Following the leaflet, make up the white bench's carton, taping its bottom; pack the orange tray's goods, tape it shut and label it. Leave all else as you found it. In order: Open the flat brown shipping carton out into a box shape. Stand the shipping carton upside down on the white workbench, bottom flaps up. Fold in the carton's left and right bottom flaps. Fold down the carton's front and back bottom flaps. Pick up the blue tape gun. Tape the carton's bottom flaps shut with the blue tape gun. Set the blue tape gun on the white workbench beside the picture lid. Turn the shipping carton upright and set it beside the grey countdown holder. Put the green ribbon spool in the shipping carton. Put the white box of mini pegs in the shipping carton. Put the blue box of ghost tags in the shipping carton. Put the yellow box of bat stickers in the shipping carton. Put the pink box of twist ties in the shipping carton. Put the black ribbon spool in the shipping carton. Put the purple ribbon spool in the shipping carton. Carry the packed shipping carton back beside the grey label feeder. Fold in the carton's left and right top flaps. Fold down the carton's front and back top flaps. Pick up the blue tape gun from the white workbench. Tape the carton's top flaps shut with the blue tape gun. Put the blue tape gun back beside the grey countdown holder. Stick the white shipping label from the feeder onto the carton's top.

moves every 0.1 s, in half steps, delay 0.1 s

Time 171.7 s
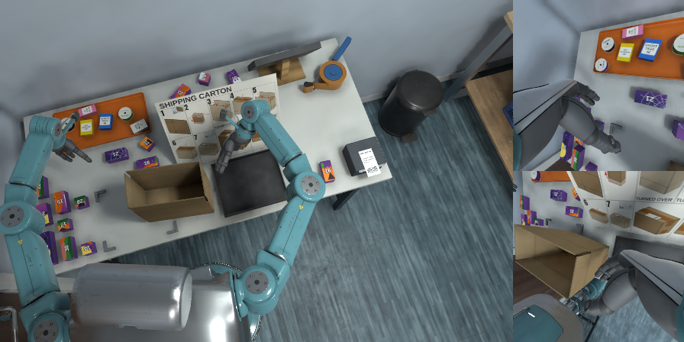C572 R463792341463522410476592532052t515513624i521581625m504581625e526760315 L339810356540587471583453471088t515505624i521402625m504402625e340747290

R488476504526474507500 L463488519519528515500
R490476504526474507500 L461486517519528515500
R488478502526472507500 L461488517518528513500
R488478502526472507500 L463488517518530513500
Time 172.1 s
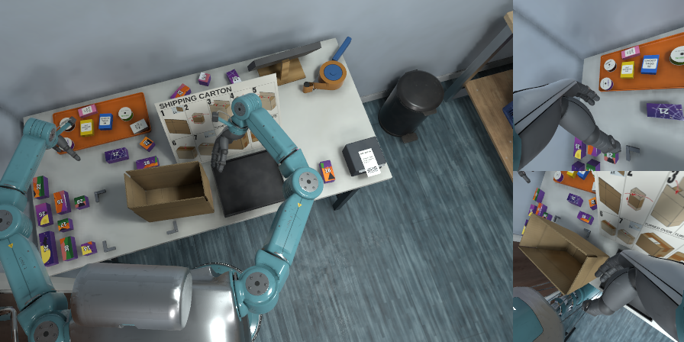C572 R462787342480539410464582544052t515513624i521581625m504581625e524757317 L330808360524594477579467448088t515505624i521402625m504402625e334744286

R488478502524472507500 L463486515519530513500
R488478502524472507500e490478508 L462484511518530513500
R486478503524470507500 L462484509518530511500
R486476503524470505500 L464484509518530511500
